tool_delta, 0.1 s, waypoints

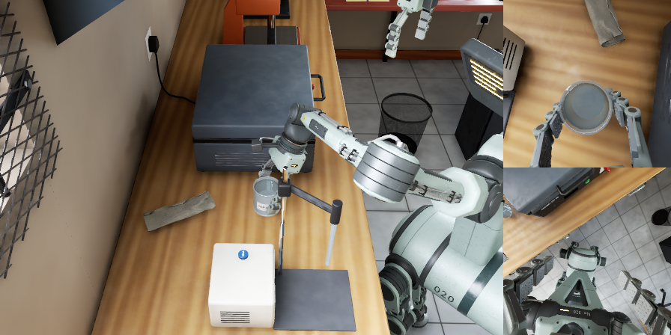R 377 607 1085, 0 100 0, 72 0 69, 116. L 29 884 836, -35 93 -14, -36 0 93, 69. Camera 932, -1 68 73, 100 1 0

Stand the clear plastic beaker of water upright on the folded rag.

R500500500 L510500475500500500494
